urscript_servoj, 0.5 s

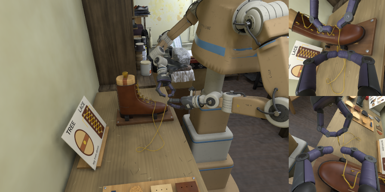R joints 44 25 -80 99 -37 -8 110, 283 49 155, -3 80 -60, 91 27 31, 15, tips 0 -16 130, 0 16 131. L joints -10 41 -65 117 27 -16 52, 280 97 137, 71 -57 -42, -65 -28 -71, 0, tips 0 9 130, 0 -5 131. Torso joints 667. Base. Camera 447 828 642, -4 -86 -51, -100 8 -5
servoj([0.7694, 0.4403, -1.3886, 1.7219, -0.6433, -0.1460, 1.9170]) # right
rq_move(225) # right
set_thumb([0.000, -0.016, 0.130]) # right
set_index([0.000, 0.016, 0.131]) # right
servoj([-0.1659, 0.7071, -1.1377, 2.0376, 0.4693, -0.2741, 0.9163]) # left
rq_move(255) # left
set_thumb([0.000, 0.009, 0.130]) # left
set_index([0.000, -0.005, 0.131]) # left
set_torso([0.667])
set_base([0.000, 0.000, 0.0000])

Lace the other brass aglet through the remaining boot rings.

servoj([0.7593, 0.4161, -1.3960, 1.6760, -0.6296, -0.1364, 1.8902]) # right
servoj([-0.1151, 0.6245, -1.1614, 2.0373, 0.4267, -0.3488, 0.8000]) # left
set_thumb([0.000, 0.006, 0.128]) # left
set_index([0.000, 0.001, 0.127]) # left
set_base([0.000, 0.000, -0.0002])
